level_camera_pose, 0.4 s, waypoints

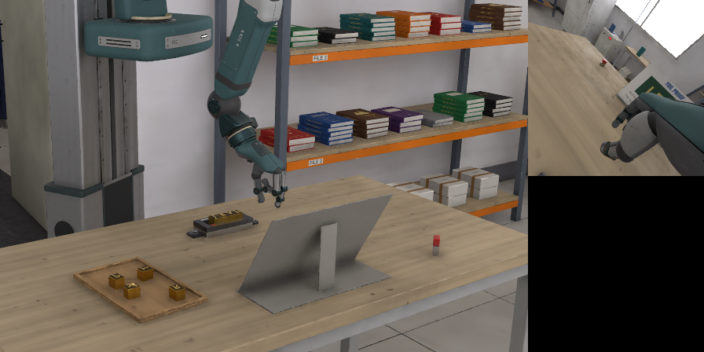R 25 585 1775, 4 100 5, 77 0 -64, 18, tips 15 24 124, 15 70 126, 6 43 74. Base. Camera 676, 1 29 96, 100 -2 0
R506646694504600505577500436018t500500500i500500500m500500500 B500500500

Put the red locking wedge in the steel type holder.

R545645685502600502587499451018m500500501
